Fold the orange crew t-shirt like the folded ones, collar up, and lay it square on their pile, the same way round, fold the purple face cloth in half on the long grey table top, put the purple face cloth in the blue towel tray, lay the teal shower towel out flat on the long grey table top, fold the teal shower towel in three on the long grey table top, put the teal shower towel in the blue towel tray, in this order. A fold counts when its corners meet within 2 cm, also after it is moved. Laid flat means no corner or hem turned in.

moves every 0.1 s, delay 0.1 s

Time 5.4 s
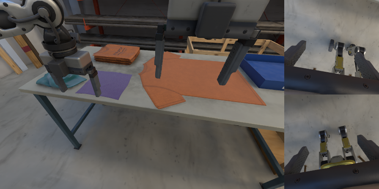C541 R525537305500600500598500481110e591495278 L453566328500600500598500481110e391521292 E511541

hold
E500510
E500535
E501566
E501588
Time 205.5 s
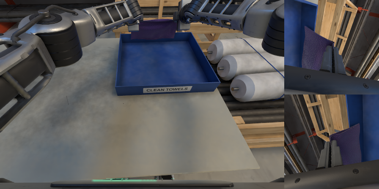C554 R547575425495550586504587450003e573531311 L491575421495550586497414550003e460538311 E500554

hold
hold
hold
R501504498 L500504498
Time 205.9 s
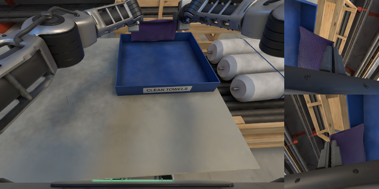C554 R547575425495550586503587450003e573531311 L491575421495550586497414550003e459538311 E500554

R500508495499500501500 L500508495
R500512492 L500512492499500500500
R500513490498501500500 L500513490498499500500
R501513488498501500500 L500513488497499500500
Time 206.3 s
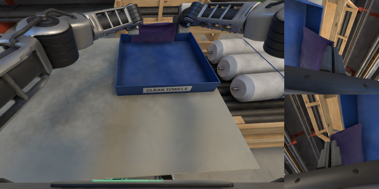C554 R547580422495552585503586448003e576532310 L491579418495551586497414551003e455539311 E500554

R501512486497500500500 L501512487497500500500
R501511485497500500500 L501510486497500500500
R500510485497500500500 L501510485497500500500
R501510485497500500500 L501510484497500500500
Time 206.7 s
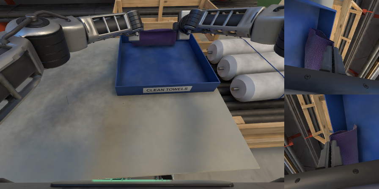C554 R547585415495555583503583445003e582532309 L491584412495555583497417555003e449540312 E500554

R501510485497500500500 L500511485497500500500
R501511486496500500500 L501511486497500500500
R501512487496500500500 L501512487496500500500
R500513487496500499500 L500513487496500499500
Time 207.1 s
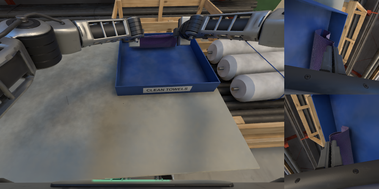C554 R548589409495560580503580440003e586532307 L491589405495559580497420559003e445540312 E500554

R500514487496500499500e505498498 L500513487496500499500
R500514488497500500500 L501513488496500500500
R501513488497500500500 L501514488496500500500
R501514487496500500500 L501514487497500500500
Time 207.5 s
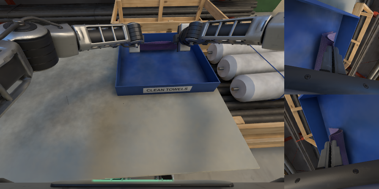C554 R548596403496564577503577436003e588532306 L492596400495564577496423564003e442542311 E500554

R501513487496500500500 L501513487497500500500
R501513487496500500500 L501513487496500500500
R500513488496500500500 L501513488496500500500
R500511490497500500500 L500510491497500500500
